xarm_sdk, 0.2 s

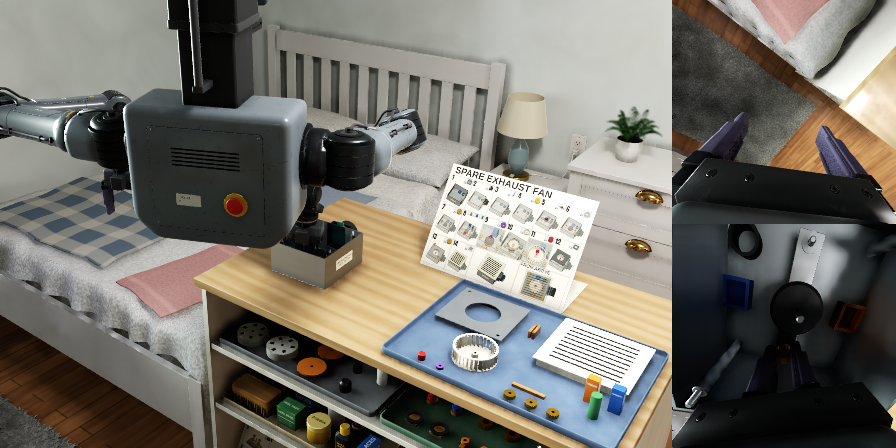R 411 -64 39, -4 1 -100, 1 -100 -1, 22. L 331 401 181, 1 0 -100, 0 -100 0, 94. Base. Camera -1273 -488 1004, 88 18 -44, 20 -98 2
right.set_servo_cartesian([411.0, -64.1, 38.9, -179.3, 2.1, 0.7])
right.set_gripper_position(201)
left.set_servo_cartesian([331.1, 400.7, 181.4, -180.0, -0.4, -0.2])
left.set_gripper_position(850)
base.move(0.0, 0.0, 0.0)

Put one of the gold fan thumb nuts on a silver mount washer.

right.set_servo_cartesian([411.0, -64.2, 38.8, -180.0, 2.3, -21.4])
right.set_gripper_position(0)
left.set_servo_cartesian([331.3, 400.8, 181.3, -180.0, -0.4, -0.2])
base.move(0.1, 0.0, 0.0)
